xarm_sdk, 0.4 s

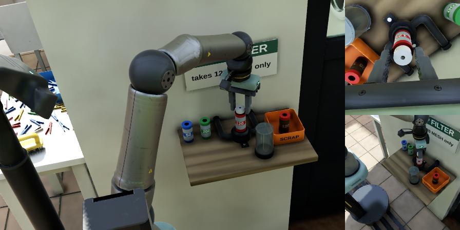R 356 -376 124, 0 0 -100, 62 78 0, 37. Camera -626 -105 952, 77 -5 -63, -16 -98 -13
arm.set_servo_cartesian([355.9, -375.9, 123.9, 179.9, -0.1, 141.6])
arm.set_gripper_position(289)

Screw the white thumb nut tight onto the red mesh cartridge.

arm.set_servo_cartesian([355.5, -375.2, 123.9, 179.8, -0.1, 193.0])
